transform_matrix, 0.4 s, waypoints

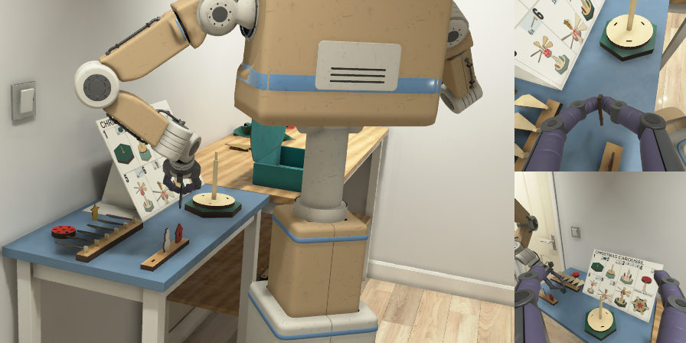R 400 -111 1252, 12 99 -7, 99 -12 -2, 126, tips 0 -74 146, 0 74 147. L 243 287 926, 68 -16 -71, -30 -95 -7, 0, tips 0 7 145, 0 -6 146. Base. Camera -1459 659 1467, 91 -31 -27, -30 -95 7
right matrix: 0.029 0.992 0.119 0.400 0.069 -0.121 0.990 -0.111 0.997 -0.021 -0.072 1.252; gripper: 0.126; thumb: 0.000 -0.074 0.146; index: 0.000 0.074 0.147
left matrix: 0.668 -0.296 0.683 0.243 -0.258 -0.953 -0.159 0.287 0.697 -0.070 -0.713 0.926; gripper: 0.000; thumb: 0.000 0.007 0.145; index: 0.000 -0.006 0.146
base: 0.000 0.000 0.000

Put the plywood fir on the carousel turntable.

right matrix: 0.028 0.992 0.119 0.400 0.068 -0.121 0.990 -0.112 0.997 -0.020 -0.071 1.252
left matrix: 0.690 -0.152 0.708 0.318 -0.180 -0.983 -0.036 0.221 0.701 -0.103 -0.706 0.925; thumb: 0.000 -0.015 0.131; index: 0.000 0.028 0.121
base: 0.000 0.000 -0.001
